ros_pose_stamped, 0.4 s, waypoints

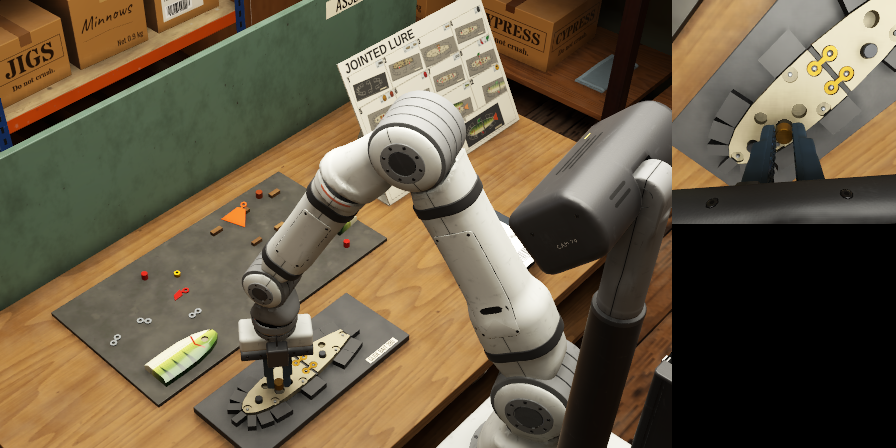R 443 132 58, -1 0 -100, -64 -77 1, 15. Base. Camera -351 843 1312, 52 -55 -66, -73 -69 0
pose: {position: {x: 0.4431, y: 0.1316, z: 0.0576}, orientation: {x: 0.940, y: -0.342, z: -0.003, w: 0.002}}
gripper: {position: 0.0148}
base: {forward: 0.0000, left: 0.0000, turn_left: 0.000}

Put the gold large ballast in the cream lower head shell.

pose: {position: {x: 0.4427, y: 0.1319, z: 0.0468}, orientation: {x: 0.940, y: -0.342, z: -0.004, w: 0.002}}
gripper: {position: 0.0099}
